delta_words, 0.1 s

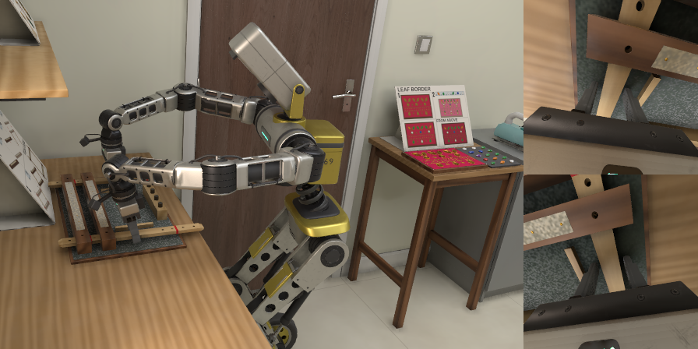R -442 769 1656, -1 100 -1, -41 0 91, 45. L -290 769 1307, 19 98 9, -41 0 91, 45. Base. Camera 798, 4 39 92, 100 -9 0

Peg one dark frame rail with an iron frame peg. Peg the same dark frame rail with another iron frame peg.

R up 9 tipaway 0 L up 9 tipaway 0 B500500500
